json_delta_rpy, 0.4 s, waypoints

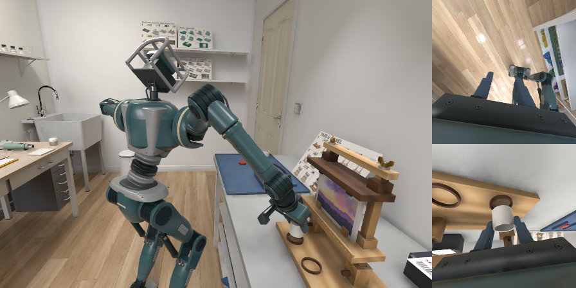R 9 -688 82, 54 -22 -81, 37 93 0, 42. L 329 333 166, -1 0 -100, 0 -100 0, 46. Base. Camera -640 -795 514, 80 53 -28, 56 -83 3

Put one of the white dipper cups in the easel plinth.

{"right": {"position": {"x": -1.7, "y": 1.9, "z": -9.1}, "rotation": {"roll": -5.1, "pitch": -3.6, "yaw": 0.4}, "grip": 0.29}, "left": {"position": {"x": 0.0, "y": -0.1, "z": 0.2}}, "base": {"forward": 0.2, "left": 0.1, "turn_left": 0.0}}
